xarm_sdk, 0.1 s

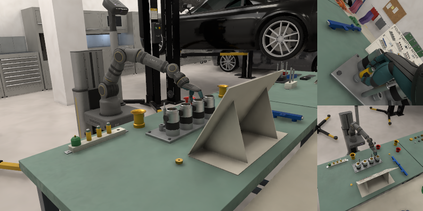R 639 137 71, 22 0 -98, 97 5 22, 25, tips 12 20 104, 18 57 105, 3 58 105. Base. Camera 1360 -859 419, -68 68 -28, 71 70 -4
arm.set_servo_cartesian([639.2, 136.6, 71.5, 167.2, 0.7, 92.9])
arm.set_gripper_position(265)
arm.move_thumb(12.2, 20.0, 104.1)
arm.move_index(17.6, 57.5, 105.3)
arm.move_middle(3.0, 57.8, 105.1)
base.move(0.0, 0.0, 0.0)

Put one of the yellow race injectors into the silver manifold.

arm.set_servo_cartesian([639.5, 136.7, 73.5, 167.2, 0.7, 92.9])
arm.set_gripper_position(281)
arm.move_thumb(12.2, 18.4, 104.1)
arm.move_index(17.6, 59.0, 105.3)
arm.move_middle(3.0, 59.3, 105.1)
base.move(-0.3, 0.1, 0.0)
